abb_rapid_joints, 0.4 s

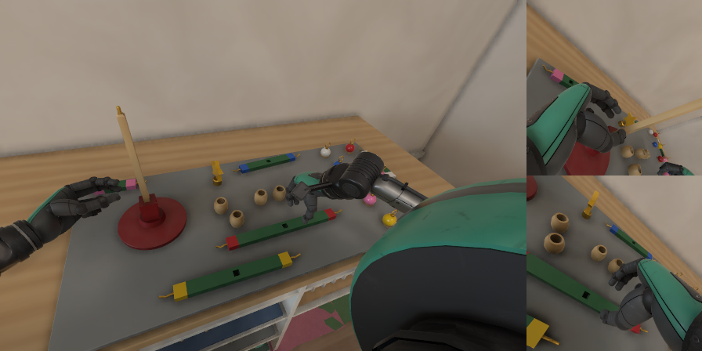R joints -42 48 41 137 41 -65 34, 356 -413 74, 0 1 -100, 96 -29 0, 42, tips 15 18 125, 24 75 125, 6 75 126, -10 40 66, -21 39 60. L joints 89 24 -119 69 54 35 129, 586 -75 133, -25 -97 1, -96 25 15, 27, tips 15 -26 124, 24 -67 125, 6 -68 125, -10 -41 65, -22 -40 59. Torso joints 221. Base. Head -40 34. Camera 134 -57 519, 54 -53 -65, -64 -77 10
T_ROB_R: MoveAbsJ [-42.4,47.9,41.3,136.5,41.1,-64.7,33.6], vmax, fine, tool0;
T_ROB_R: g_MoveTo 42.0;
T_ROB_R: Set_thumb [15.3,17.9,124.8];
T_ROB_R: Set_index [23.5,75.0,125.3];
T_ROB_R: Set_middle [6.0,75.0,125.6];
T_ROB_R: Set_ring [-9.6,40.2,66.3];
T_ROB_R: Set_little [-21.3,39.1,59.8];
T_ROB_L: MoveAbsJ [88.8,24.3,-118.9,69.4,53.7,35.2,128.9], vmax, fine, tool0;
T_ROB_L: g_MoveTo 26.7;
T_ROB_L: Set_thumb [15.2,-25.7,124.1];
T_ROB_L: Set_index [23.7,-67.1,125.3];
T_ROB_L: Set_middle [6.0,-67.8,125.4];
T_ROB_L: Set_ring [-9.9,-41.5,64.5];
T_ROB_L: Set_little [-21.5,-39.7,58.8];
Set_torso [221.2];
Set_base [0.0,0.0,0.0];
Set_head [-40.0,34.3];

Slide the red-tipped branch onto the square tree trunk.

T_ROB_R: MoveAbsJ [-42.8,47.2,37.0,133.9,37.3,-60.7,33.8], vmax, fine, tool0;
T_ROB_R: g_MoveTo 40.1;
T_ROB_R: Set_thumb [15.4,19.9,124.8];
T_ROB_R: Set_index [23.5,73.4,125.3];
T_ROB_R: Set_middle [6.0,73.5,125.6];
T_ROB_R: Set_little [-21.1,39.1,59.9];
T_ROB_L: MoveAbsJ [88.7,24.2,-118.9,69.3,53.7,35.2,128.9], vmax, fine, tool0;
T_ROB_L: g_MoveTo 25.7;
T_ROB_L: Set_thumb [15.6,-25.9,124.5];
T_ROB_L: Set_index [23.7,-67.3,125.8];
T_ROB_L: Set_middle [6.0,-67.7,125.5];
T_ROB_L: Set_ring [-9.9,-40.5,65.5];
T_ROB_L: Set_little [-21.3,-38.6,59.9];
Set_base [0.1,-0.1,0.0];
Set_head [-40.0,34.2];
